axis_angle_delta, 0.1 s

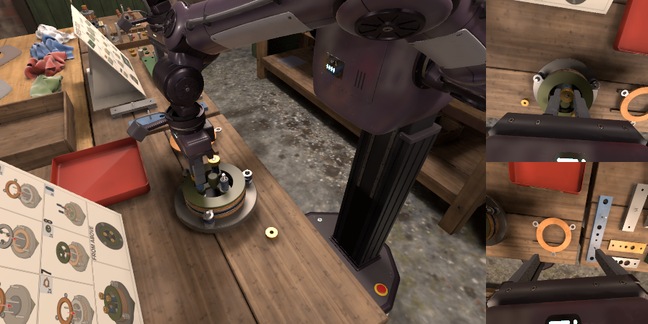R 427 -335 202, 0 1 -100, 19 -98 -1, 110. L 484 -17 122, 0 0 -100, 2 -100 0, 24. Base. Camera 574 424 537, -30 -68 -66, -90 44 -5

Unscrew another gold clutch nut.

right position: 0.0 0.0 0.0
left position: 0.0 0.0 0.0; rotation: 0.00 0.00 1.00 26.5; gripper: 0.0
base: 0.0 0.0 0.0
